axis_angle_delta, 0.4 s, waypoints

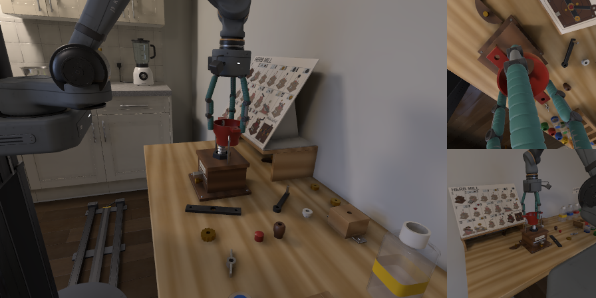R 540 -83 191, 0 0 -100, 100 0 0, 86. Base. Camera 303 -732 381, 31 88 -36, 95 -31 4

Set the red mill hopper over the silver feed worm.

position: -1.4 0.4 -1.1; rotation: 0.00 0.00 1.00 1.0; gripper: 7.7
base: 0.0 0.0 0.0
